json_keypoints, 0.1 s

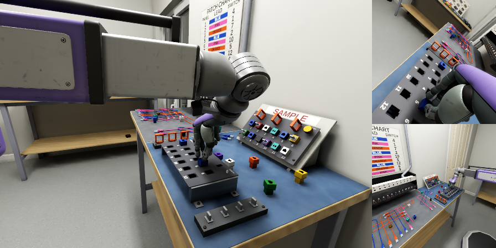R 602 119 74, 0 0 -100, -14 99 0, 5, tips 15 38 122, 24 60 122, 7 55 123, -8 31 79, -18 32 70. Base. Camera 456 -275 285, 23 93 -29, 97 -24 2
{"arm": {"points": [602.2, 119.0, 193.9, 603.9, 107.1, 73.9, 600.3, 131.4, 73.9], "thumb": [15.2, 37.6, 121.7], "index": [23.8, 59.7, 122.3], "middle": [6.5, 54.7, 122.7], "ring": [-8.4, 31.0, 78.5], "little": [-18.2, 32.5, 70.1]}, "base": [0.0, 0.0, 0.000]}

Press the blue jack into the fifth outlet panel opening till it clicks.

{"arm": {"points": [601.8, 118.6, 187.3, 603.1, 108.9, 67.2, 600.2, 128.8, 67.3], "thumb": [15.2, 41.6, 121.7], "index": [23.8, 59.3, 122.0], "middle": [6.5, 51.1, 122.7], "ring": [-8.4, 31.0, 78.4], "little": [-17.9, 32.7, 70.5]}}
